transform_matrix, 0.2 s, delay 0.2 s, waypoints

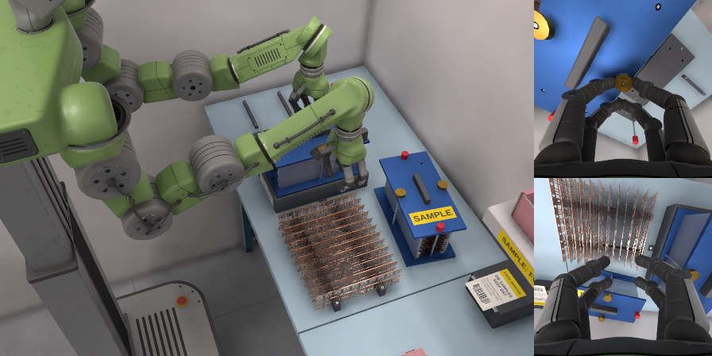R 583 -178 237, 0 0 -100, -17 99 0, 34, tips 18 -25 146, 18 25 146, -18 25 146, -18 -25 146. L 610 87 197, 0 0 -100, -57 82 0, 17, tips 19 17 146, 18 -16 145, -18 -7 146, -18 2 146. Base. Camera 147 -971 1278, 20 62 -76, 94 -33 -3
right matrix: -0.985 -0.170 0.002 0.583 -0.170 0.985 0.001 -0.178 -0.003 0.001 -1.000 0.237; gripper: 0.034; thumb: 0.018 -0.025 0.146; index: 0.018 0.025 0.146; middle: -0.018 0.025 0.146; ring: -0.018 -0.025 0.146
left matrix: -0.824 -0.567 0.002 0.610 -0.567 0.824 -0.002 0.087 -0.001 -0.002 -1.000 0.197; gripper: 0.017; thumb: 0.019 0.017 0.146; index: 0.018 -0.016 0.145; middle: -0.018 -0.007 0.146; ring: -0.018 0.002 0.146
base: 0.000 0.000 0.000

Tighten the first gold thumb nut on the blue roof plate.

right matrix: -0.987 -0.163 0.002 0.583 -0.163 0.987 0.003 -0.179 -0.002 0.002 -1.000 0.236; gripper: 0.036; ring: -0.018 -0.024 0.146
left matrix: -0.949 -0.316 -0.003 0.612 -0.316 0.949 0.001 0.081 0.002 0.002 -1.000 0.198; gripper: 0.002; thumb: 0.019 -0.014 0.128; index: 0.020 0.025 0.119; middle: -0.018 0.034 0.114; ring: -0.018 -0.039 0.112
base: 0.001 0.000 0.000
